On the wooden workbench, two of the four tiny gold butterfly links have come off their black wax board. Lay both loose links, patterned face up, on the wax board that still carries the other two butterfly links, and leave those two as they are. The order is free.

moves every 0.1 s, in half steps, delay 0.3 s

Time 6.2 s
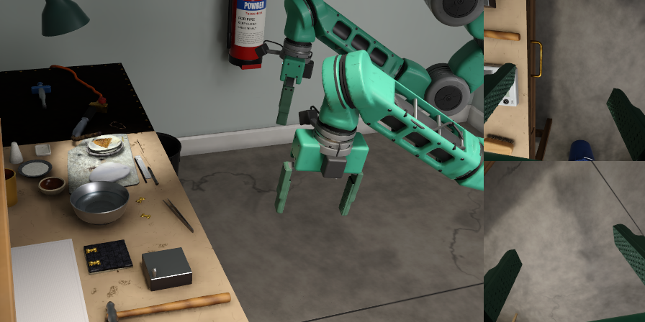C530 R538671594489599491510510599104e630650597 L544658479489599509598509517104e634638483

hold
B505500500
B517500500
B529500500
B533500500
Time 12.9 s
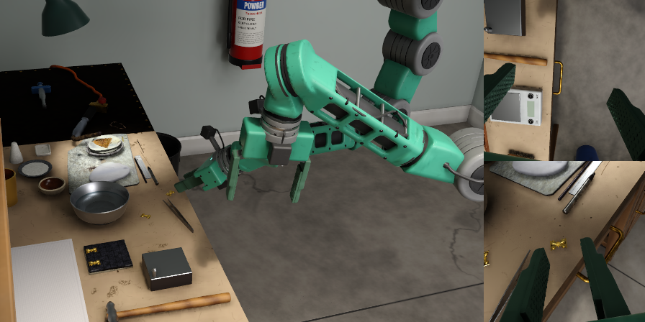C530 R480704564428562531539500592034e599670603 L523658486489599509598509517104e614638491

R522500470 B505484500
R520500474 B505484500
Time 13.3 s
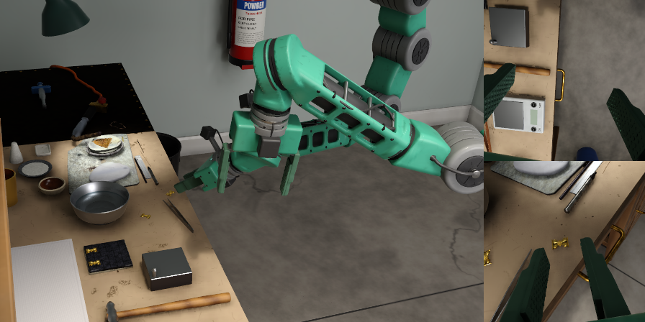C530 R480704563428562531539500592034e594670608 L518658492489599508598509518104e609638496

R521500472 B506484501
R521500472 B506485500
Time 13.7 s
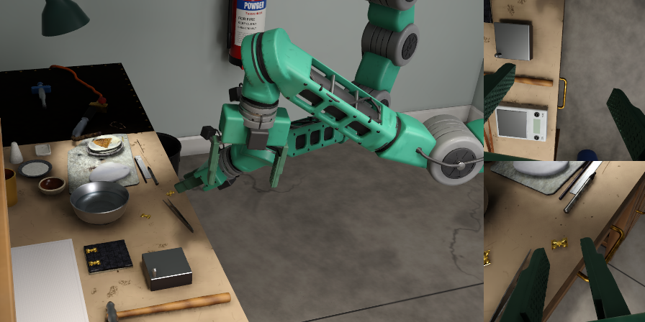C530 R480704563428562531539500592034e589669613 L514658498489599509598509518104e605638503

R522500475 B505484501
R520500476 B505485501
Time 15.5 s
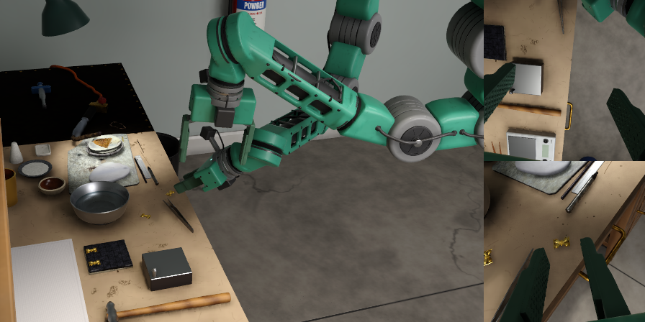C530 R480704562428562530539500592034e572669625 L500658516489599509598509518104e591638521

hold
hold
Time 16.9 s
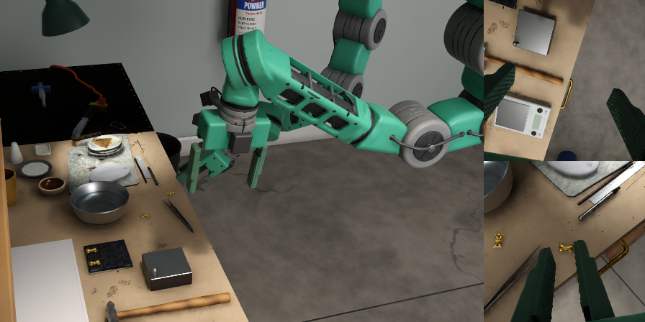C530 R478699563428569510508494600021e576669633 L505658490488599507592509539104e593638516

R495502502505466489500 L505498480
R497502501504464491500 L501500494500498500500
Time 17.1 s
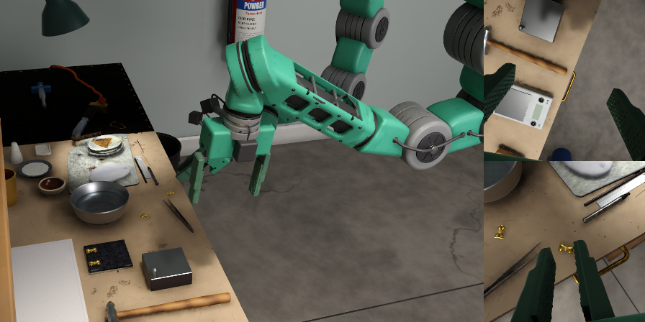C530 R478699563431572502494492599021e578669636 L507658484488599506589509544104e593637514

R497500503502464490500
R498502505503466488500 L500500500
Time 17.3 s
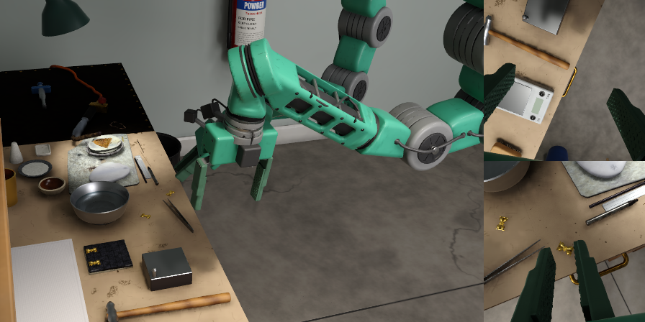C530 R477699563434575494481491598021e579668637 L508658481488599505588509547104e593637513

R497500503503464488500
R499502502503464488500
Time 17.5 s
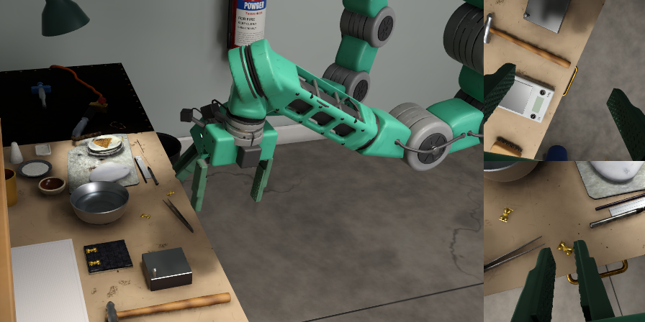C530 R477699563438577487468491594021e581668638 L508658481487599505588509547104e592637513

R498502504505466489500
R499502506505466489500
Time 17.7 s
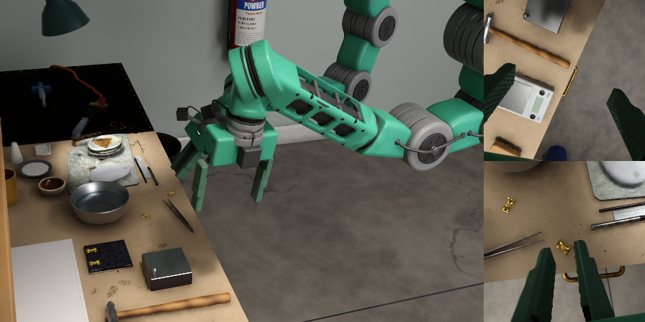C530 R477700564444580480456491589021e581668639 L508658481487599505588509547104e592637513

R498500505505464489500
R499502506503464488500
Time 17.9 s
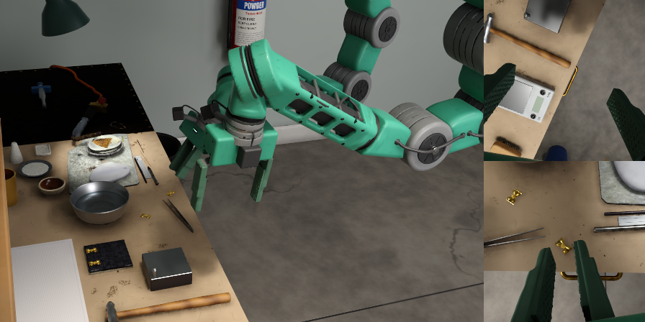C530 R476700564450583474444492582021e581667638 L508658481487599505588509547104e592637513

R499504506503466488500
R500510504505466489500
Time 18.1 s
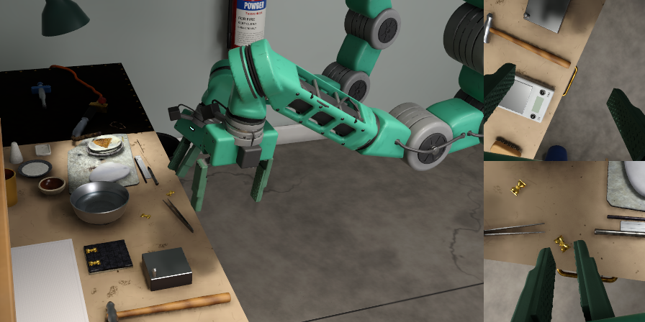C530 R476700565457585470434493574021e580667637 L508658481487599505588509547104e592637513

R500510504504470491500
R500512504503478493500
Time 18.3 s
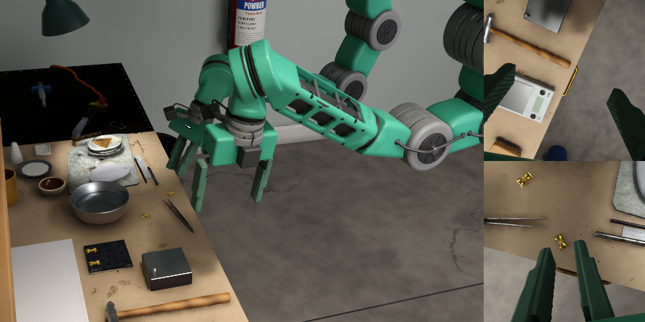C530 R476700565463586466426495567021e578667636 L508658481487599505588509547104e592637513

R500512504502484495500
R501510503502486495500
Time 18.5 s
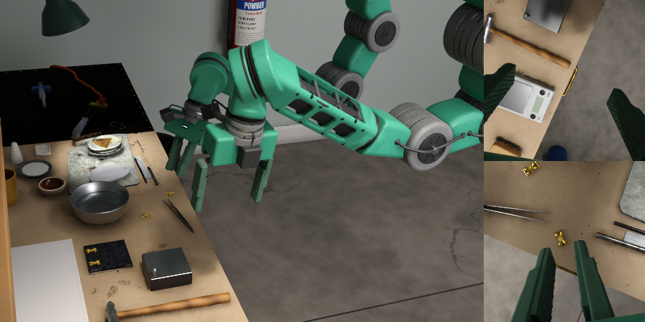C530 R476701566473589463417497555021e575666634 L508658481487599505588509547104e592637513

hold
hold
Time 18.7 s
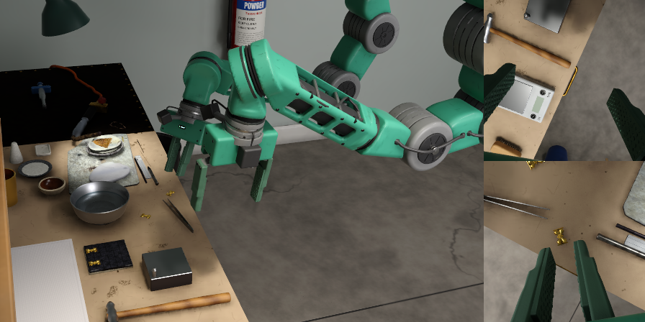C530 R476702566477589462413499550021e573666633 L507658481487599505588509547104e592637513

R500502500500500500500
hold
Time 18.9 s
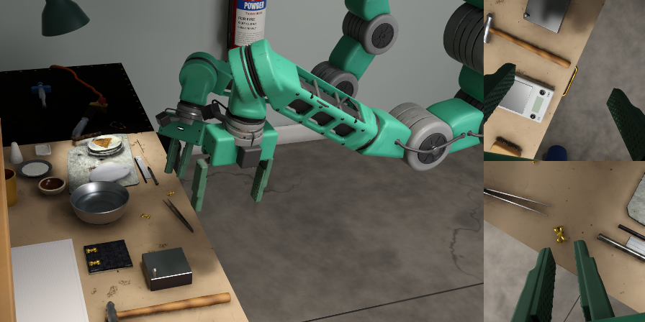C530 R476703567481590462411500545021e571666632 L508658481487599505588509547104e592637513

R499504497
R495516487
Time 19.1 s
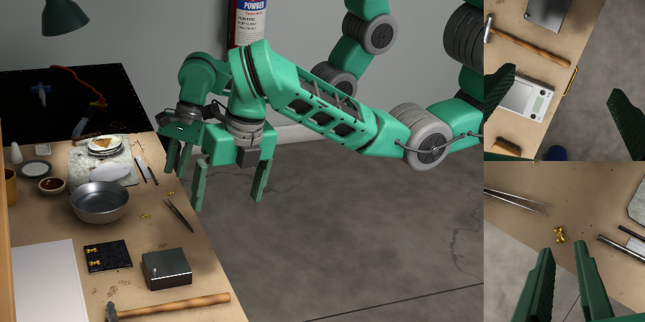C530 R476703567481590462410500545021e571666632 L508658481487599505588509547104e592637513

R492532474
R491534472
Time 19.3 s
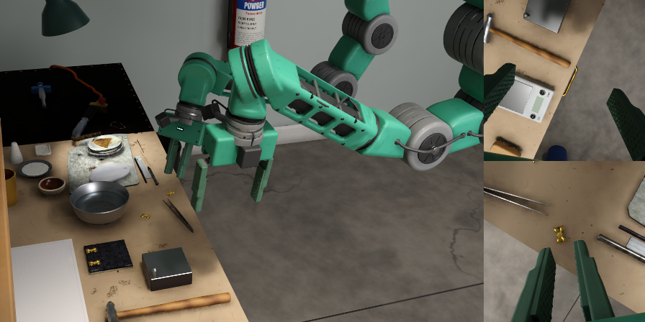C530 R476703567481590462410500544021e571666632 L508658481487599505588509547104e592637513

R493526477
R494518484
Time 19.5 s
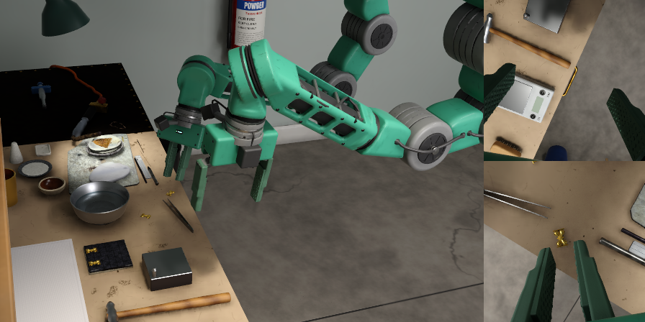C530 R476706565481590462410500544021e570666632 L508658481487599505588509547104e592637513

R497516488
hold
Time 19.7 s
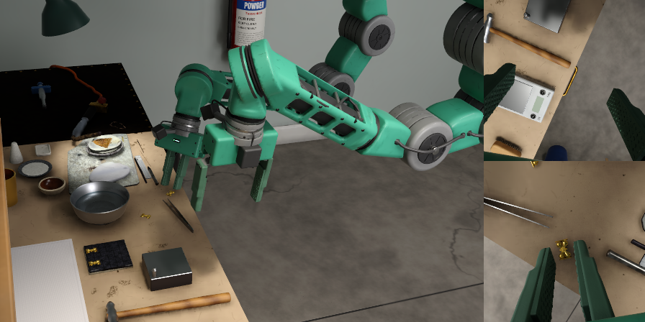C530 R475709562481590462410500544021e569666631 L508658480487599505588509547104e592637513

hold
R501504498
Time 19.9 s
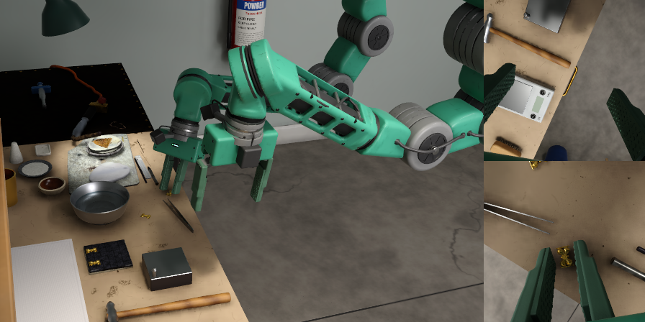C530 R474711560481590462410500545021e568666630 L508658481487599505588509547104e592637513

hold
R501504498500500500479
hold
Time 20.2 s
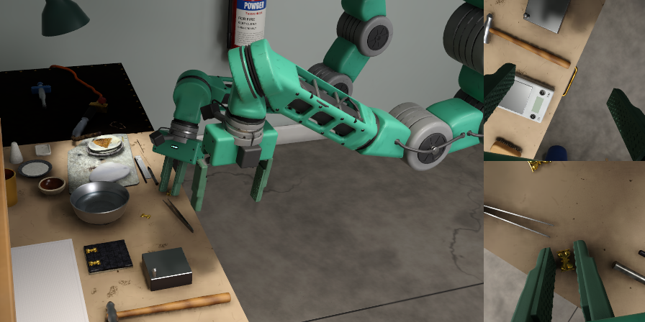C530 R474711560481590462410500544021e568666630 L508658481487599505588509547104e592637513

hold
hold
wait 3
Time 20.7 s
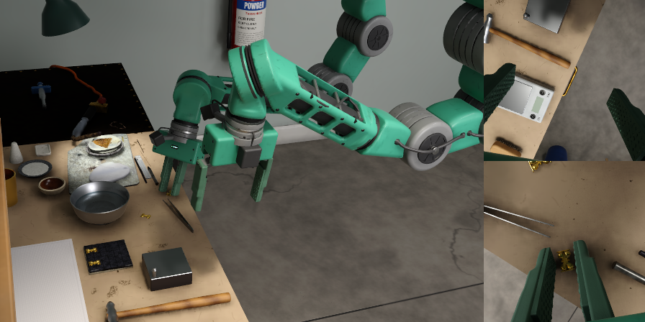C530 R474711560481590462410500544021e568666630 L508658481487599505588509547104e592637513

hold
hold
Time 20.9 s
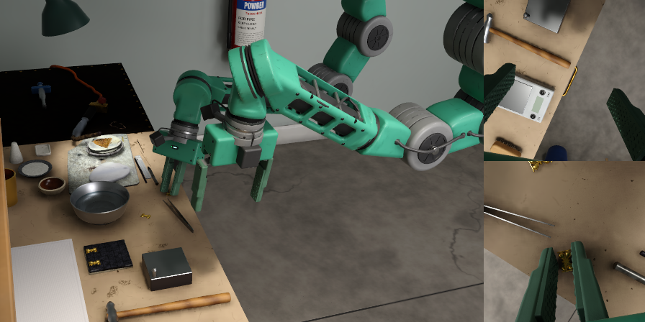C530 R474712560481590462410500544014e568667630 L508658481487599505588509547104e592637513

hold
R501484503
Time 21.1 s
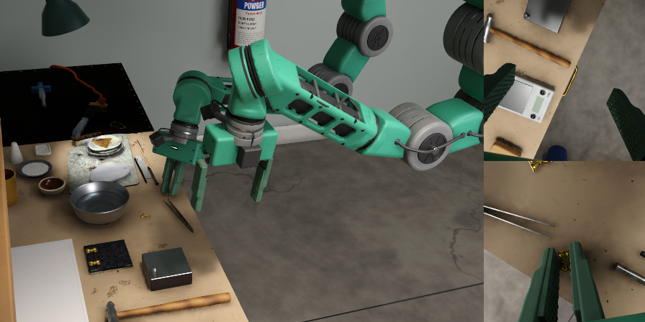C530 R474712559481590462410500544013e568667630 L508658481487599505588509547104e592637513

R500466500500502500500
R493460477499510502500
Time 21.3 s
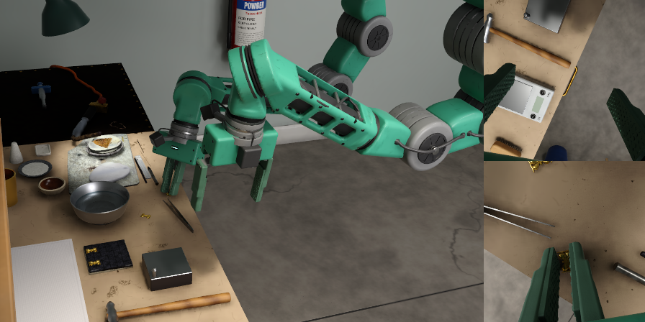C530 R474712559481590462410500544012e568667630 L508658481487599505588509547104e592637513

R484468449497518503500
R477470424495526506500
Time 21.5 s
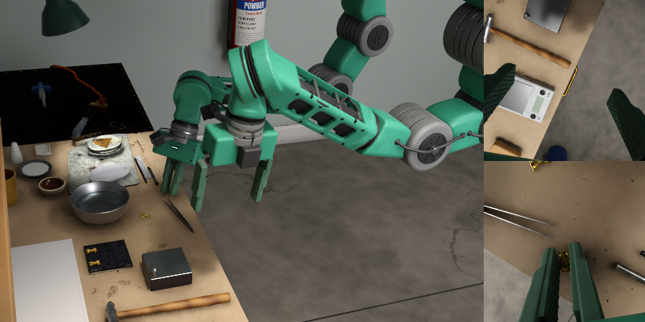C530 R474711560481590462410500545012e568666630 L508658481487599505588509547104e592637513

R475472414494530508500
R476478408494534508500
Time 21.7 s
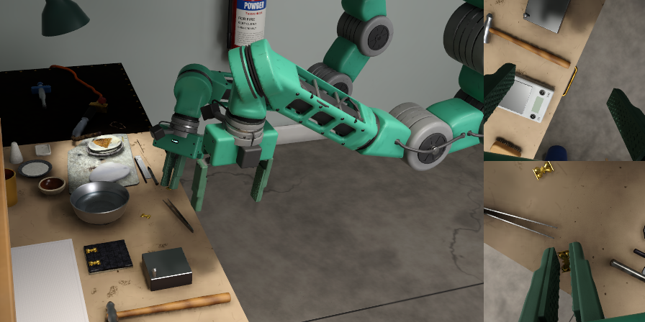C530 R474707558480590462412500547012e567666629 L508658481487599505588509547104e592637513

R475486410492534507500
R475492410492534507500
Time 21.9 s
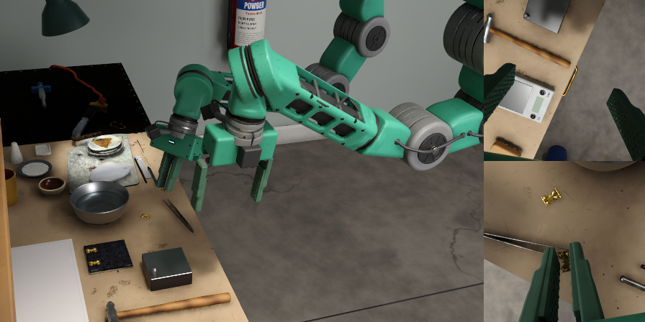C530 R471704551475589463416499555012e564665626 L508658481487599505588509547104e592637513

R474498412494534508500
R475502410494534508500
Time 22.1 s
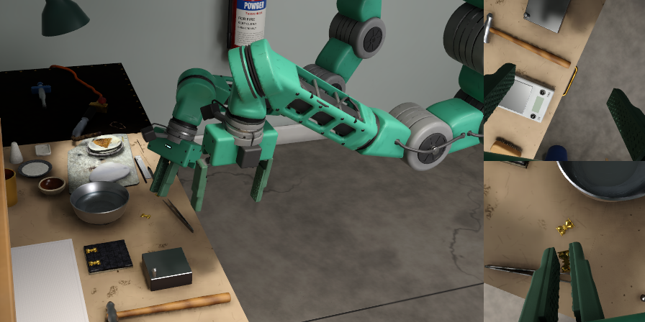C530 R469702543469588464422498562012e561664622 L508658481487599505588509547104e592637513

R477506411492532507500
R478508418493530506500
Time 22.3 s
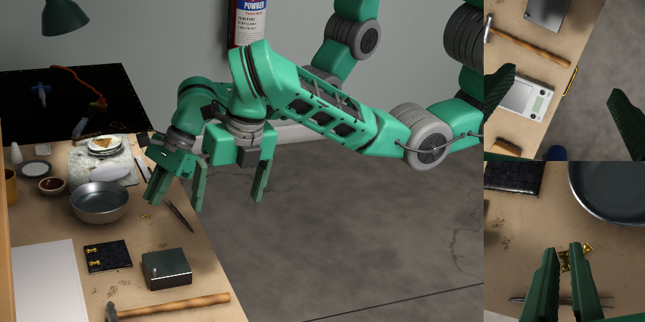C530 R466700531461586467433498574012e558663617 L508658481487599505588509547104e592637513

R480508427495528506500
R483508440496524505500
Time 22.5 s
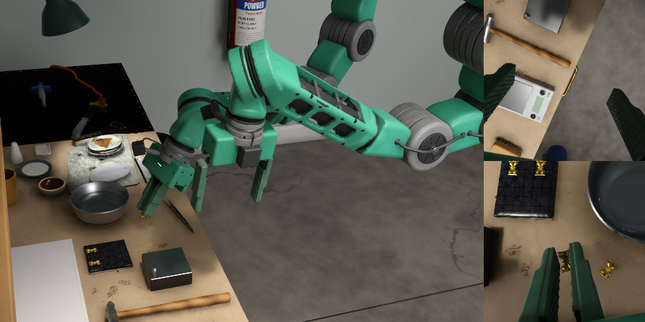C530 R463701522455584471442498582012e555661610 L508658481487599505588509547104e592637513

R488510453496518505500
R489508466498514504500
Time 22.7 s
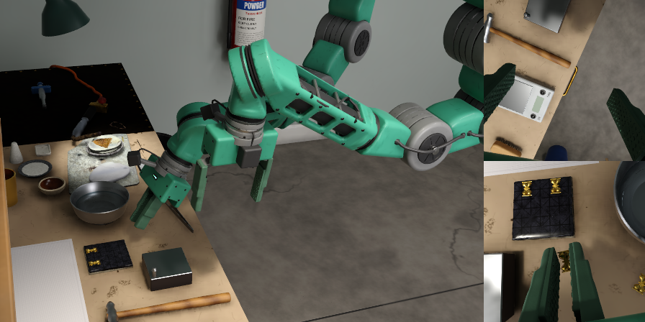C530 R461701513450583474452499588012e551657603 L508658481487599505588509547104e592637513

R491506476499510502500
R496502485499506502500
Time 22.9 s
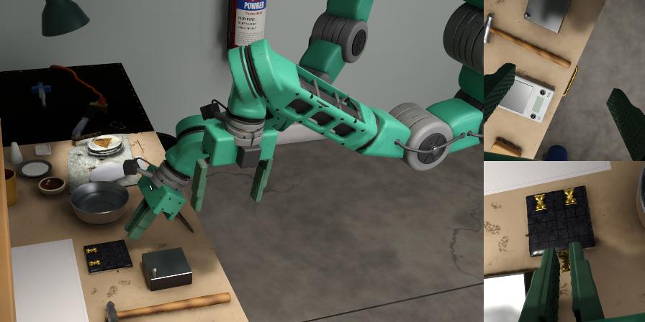C530 R459702507447581477459499591012e549654596 L508658481487599505588509547104e592637513

hold
hold
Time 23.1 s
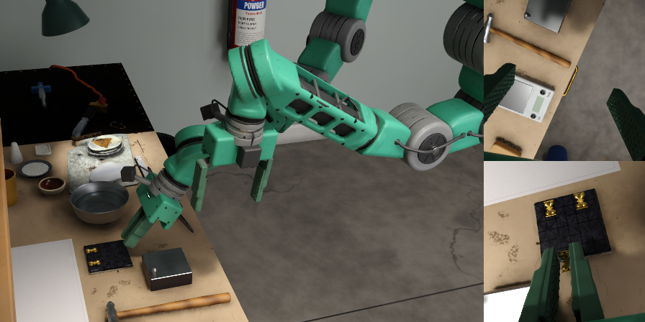C530 R458703502444580480466500594012e548651592 L508658481487599505588509547104e592637513

hold
R493508497
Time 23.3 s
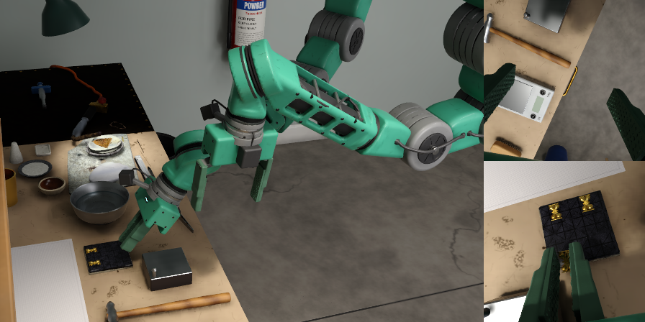C530 R457703500443580481468500595012e547649590 L508658481487599505588509547104e592637513

R486514492
R484518491
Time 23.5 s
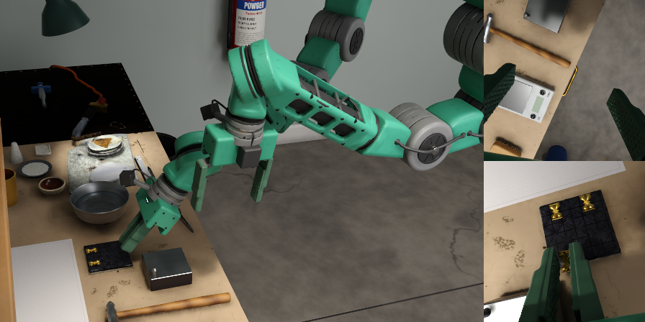C530 R457704500443580481468500595012e547649590 L508658481487599505588509547104e592637513

R486514492
R490512493
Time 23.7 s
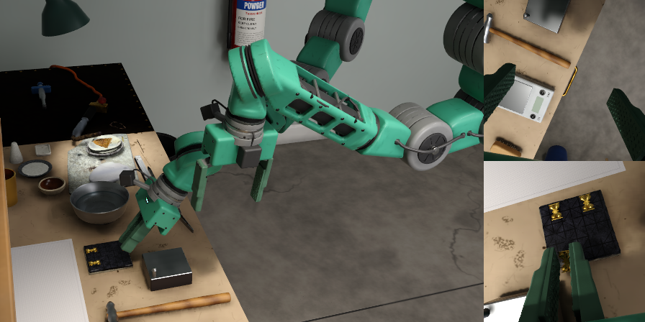C530 R457704500443580481468500595012e546649590 L508658481487599505588509547104e592637513

R494510495
R493508497
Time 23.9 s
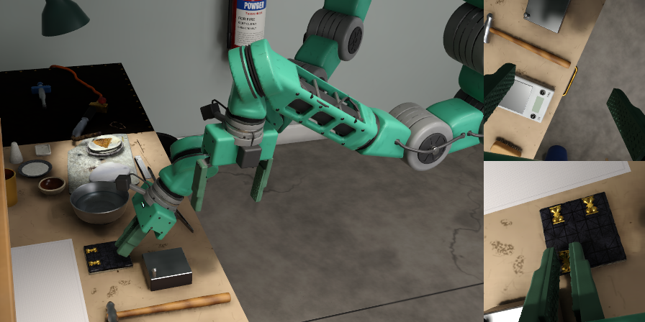C530 R455705499443580481468500595012e545648588 L508658481487599505588509547104e592637513

R495506498
hold
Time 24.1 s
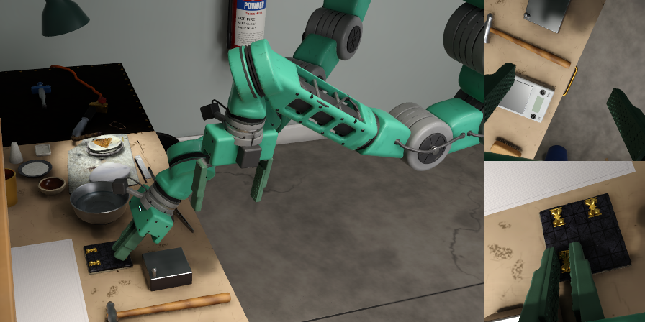C530 R454707498443580481468500595012e544646587 L508658481487599505588509547104e592637513

hold
hold
